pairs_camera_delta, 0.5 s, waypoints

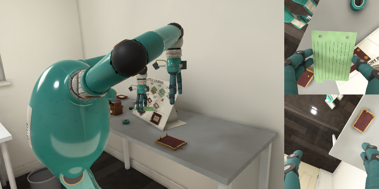R 128 3 850, 6 97 24, 28 -25 93, 126, tips 0 -75 146, 12 74 147, -12 74 147. L 5 80 1330, 4 98 21, 31 -21 93, 83, tips 0 53 145, 12 -48 147, -12 -47 147. Base. Camera 539, -6 -97 -24

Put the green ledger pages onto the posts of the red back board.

R: position x=+0 y=+0 z=+0 rotation rx=+0.1 ry=+0.0 rz=+0.0 index index_x=+0 index_y=+0 index_z=+0 middle middle_x=+0 middle_y=+0 middle_z=+0 | L: position x=+109 y=+73 z=-153 rotation rx=+1.3 ry=+22.7 rz=+5.2 grip=-15 thumb thumb_x=+0 thumb_y=-4 thumb_z=+0 index index_x=+0 index_y=+4 index_z=+0 middle middle_x=+0 middle_y=+3 middle_z=+0 | base forward=+0 left=+0 turn_left=+0.0
